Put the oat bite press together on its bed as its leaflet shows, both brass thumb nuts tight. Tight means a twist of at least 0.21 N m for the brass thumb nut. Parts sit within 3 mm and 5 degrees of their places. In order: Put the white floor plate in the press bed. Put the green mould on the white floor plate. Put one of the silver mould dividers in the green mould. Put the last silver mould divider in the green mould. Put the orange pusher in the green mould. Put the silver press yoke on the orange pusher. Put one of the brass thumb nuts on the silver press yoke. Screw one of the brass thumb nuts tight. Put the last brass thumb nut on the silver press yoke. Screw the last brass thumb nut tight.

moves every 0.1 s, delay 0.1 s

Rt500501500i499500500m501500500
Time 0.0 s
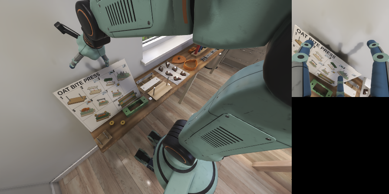C554 R436563353442567547559494580142t500418647i571541647m429541647e538506267

R506504504500499497500t500512500i490494500m510494500
R515510510500497493500
R525517518500494489500t500511499i491495499m509495499
R533523524501491484500t500507499i491495499m509495499
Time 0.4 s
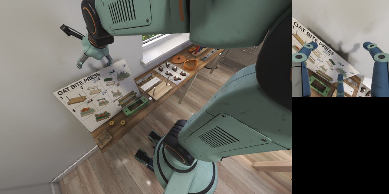C554 R443568357447572545554489583124t500430647i561535647m440535647e535506267

R537525526503490481500t500506500i490495500m510495500
R539526527505489480500t500505500i490494500m510494500
R539527526507489481500t500506500i495497500m505497500
R539527526509488481500t500507500i496497500m504497500
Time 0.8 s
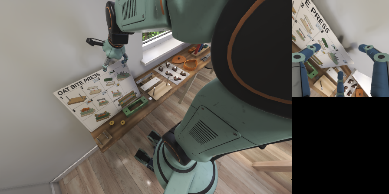C554 R459579368461582542534470589103t500438646i550529647m450529647e528506269

R539527527511487481500t500508500i497498500m503498500
R539527527512487482500t500500501i494496500m506496500
R539529526511486483500t500510500i481489498m519489498
R538531525510486483500t500502500i499500500m501500500
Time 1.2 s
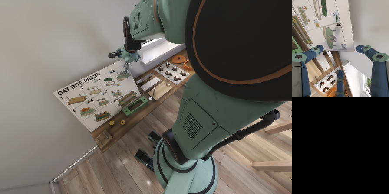C554 R477591380473583548505451587087t500444647i543524646m457524646e524507274

R536533524507485484500t500506499i496498500m504498500
R534535523503484485500t500498500i509505501m491505501
R532539522498484485500
R528543520493484485500
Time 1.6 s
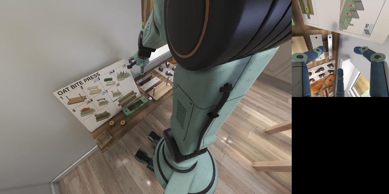C554 R492607390480587546473450582087t500447647i544525647m456525647e519509287

R523546517488484485500
R518549515484484486500
R514551512481484487500
R510552509480485487500
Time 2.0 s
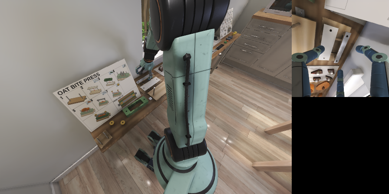C554 R501628395490597520444478580091t500446647i546526647m454526647e515518312

R505546506483488490500
R501537503488491493500
R500523501494495496500
R500509500
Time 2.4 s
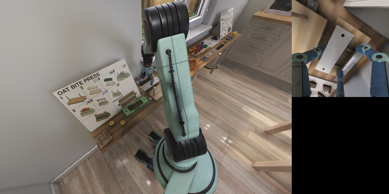C554 R503645396500600500432500573091t500446647i546526647m454526647e512529328

hold
hold
hold
R502505499499500500500
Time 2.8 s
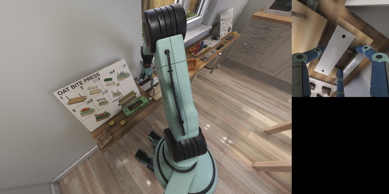C554 R503645396500600500432500573091t500446647i546526647m454526647e511529328

R504511498
R504513499
R502513499500501500500
R501512499
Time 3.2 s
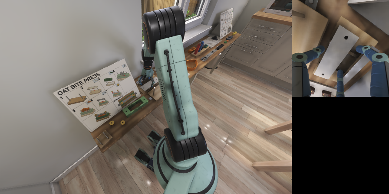C554 R504650396500600499432501574091t500446647i546526647m454526647e511531330

R500510500
R500507500
hold
hold
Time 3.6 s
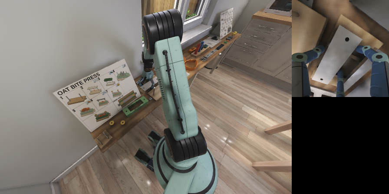C554 R504653396500600499432501574091t500446647i546526647m454526647e511532332

hold
Rt500511500i490494500m510494500
hold
Rt500511500i490495500m510494500
Rt500501499i499499499m501499499
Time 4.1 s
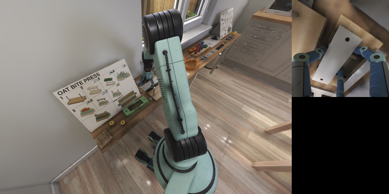C554 R504653396500600499432501574076t500453647i539524647m461523647e511532332

Rt500505499i496496499m504497499
Rt500509498i493493498m508494498
Ri492493498m509493498
Rt500512498i491492498m509492498
Rt500513498m506492498
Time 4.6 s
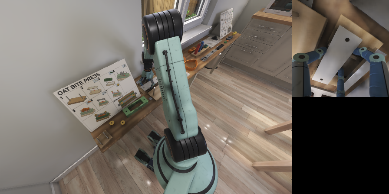C554 R504653396500600499432501574072t500453647i536522646m465523646e511532332

Rt500512499i494492499
Rm505491499
R500492500
R500480500
